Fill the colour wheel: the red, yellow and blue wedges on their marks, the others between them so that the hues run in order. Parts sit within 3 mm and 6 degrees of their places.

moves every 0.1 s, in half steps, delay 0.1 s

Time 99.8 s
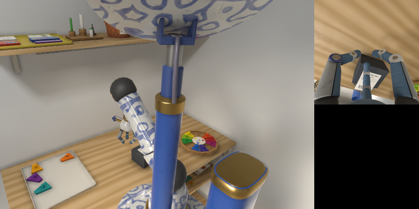C526 R457682504492599508579501561032t500476646i521512646m479512646e470574432

R380504442499500506500e457508454
R380504442499500506500
R380504442
R378506441499500504500
R378510441499500506500
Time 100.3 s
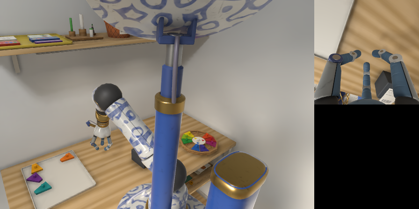C526 R428683490489599508579504561032t500476646i521512646m479512646e459578420

R380510442499500506500
R380512442499500506500
R378514441499500506500
R380516442
R380516442499500506500e458560475
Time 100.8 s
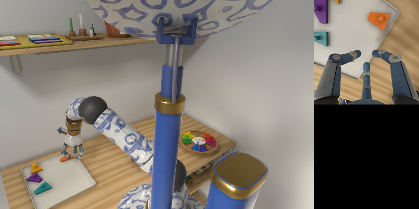C526 R395686474485599507579508560032t500476646i521512646m479512646e448589412

R380518442499500506500
R382520444499500506500
R393526450499500506500
R410528459
R441524474499500504500
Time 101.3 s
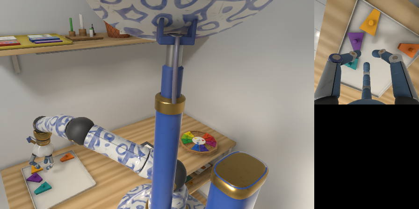C526 R364692459482598506579511560032t500476646i521512646m479512646e438609410

R470520487
R488512496
hold
hold
hold
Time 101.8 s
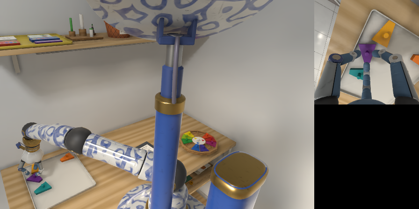C526 R358696456481598506579512560032t500476646i521512646m479512646e437614411

hold
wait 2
R500510502t500504500i496498500m504498500
R500522502
R500526502t500504500i496498500m504498500
R500520500t500504500i496497500m504498500
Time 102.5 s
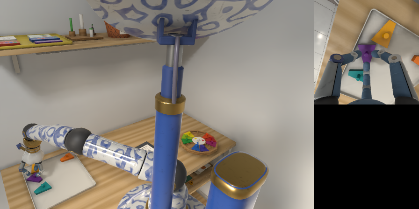C526 R358699456480598505579512560025t500479646i518510647m482510646e437616412

R500512500t500504500i496497500m504498500
Rt500504500i496497500m504498500
Rt500504500i496498500m504497500
Rt500504500i495498500m504497500
Rt500504500i495498500m504497500
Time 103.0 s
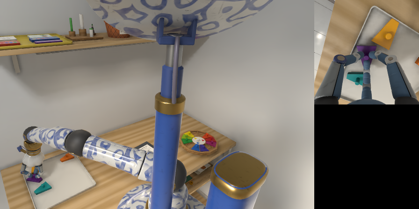C526 R358701456480598506579512560013t500485646i512507647m487508647e437617412

Rt500499500i495497500m501500500
R500494500t500504498i494496496m506497496
R500486500t500509495i489493492m512493492
R502466500
R510448504500498500500i491495494m511494494
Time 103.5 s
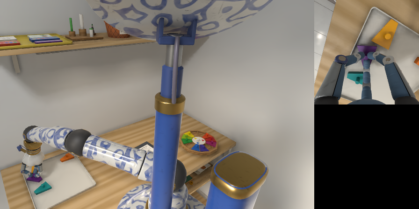C526 R358699456480598506579512560008t500487646i509504646m489506646e437615411

R531440509500490500500i491496495
R556446517502482500500m510493494
R587460527502472498500e530410489
R610472534503464496500t500509496i489495494m511492494
R623480539503460496500t500510495i488494493m513491492
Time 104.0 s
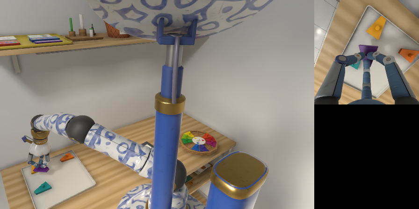C526 R372686461479598504568511572007t500487646i509505645m490506646e444594409

R627482541501460496500t500512494i486494492m514490491
R629484542501458496500
R629486542503458496500i489494493m511495493
R629488542503458496500t500496503i503502503m497503503
R602490533501466496500t500499503i501501503m500501503
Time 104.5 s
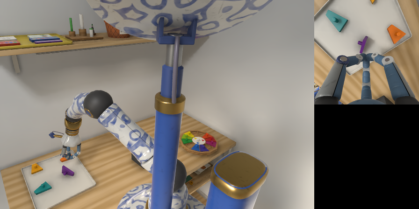C526 R406682471481598499537508593000t500492644i505503644m494503643e460575418

R554494519i500500503
Rt500503501i497499501m503499501
Rt500505500i496498500m504498500
R502500502i498499499m503499499
R500500500500500500500t500505498i493496497m506497497
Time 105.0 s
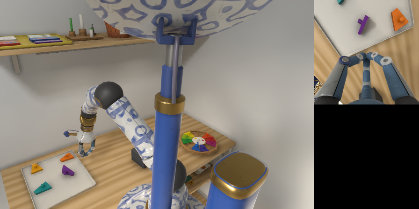C526 R416681475482598497526508596000t500492647i507504648m493504648e464573420

Ri493496496m506496496
R500496500t500499499i498499498m501499498
R502492500t500490499i508504499m492504499
Rt500485499i514508499m487508499
R500498500t500486500i514508500m487508500
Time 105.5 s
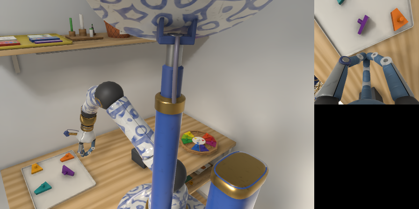C526 R416680475482598497526508596006t500487647i509505646m490505646e464573420

hold
hold
hold
hold
hold
R494498497500500498500
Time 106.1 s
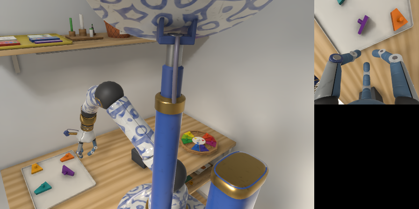C526 R416680475482598497526508596032t500476647i521512647m479512646e464573420

R487498492501500496500
R473500479502500490500
R459500469503500484500
R449500463503500480500
R451500464503500480500
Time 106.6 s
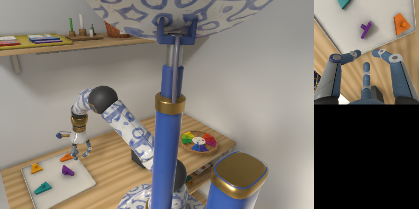C526 R408680469493600498527503596032t500476647i521512647m479512646e457577414

R465500476504500487500
R482500487503500492500
R493500495
hold
hold
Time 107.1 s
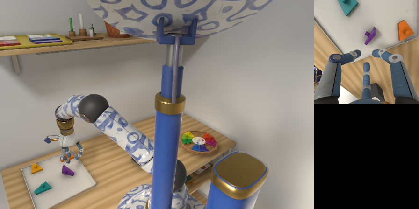C526 R403680465500600501527499596032t500476647i521512647m479512646e453581411

hold
hold
R500498500500494500500t500495500i504503500m496503500
R498498500498482500500t500494500i505503500m495503500
R496500501498458500500
R493500503500432500500
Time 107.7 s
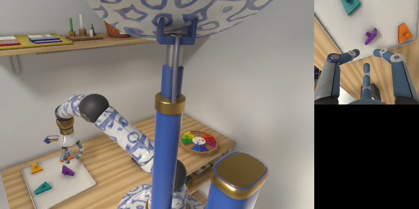C526 R402680465500600500505500600043t500470647i525515647m475515647e453581413

R489500502500412502500
R488498502500400502500
R487500504500396502500
R489500504500394500500e505504521
R488500502500394500500
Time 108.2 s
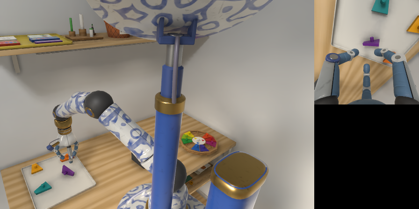C526 R400680466500600500430500571044t500470647i526515647m474515647e455581419

R488500502500394500500
R487498504500394502500
R488498502498394500500
R488500502500394500500
R489500504500394500500
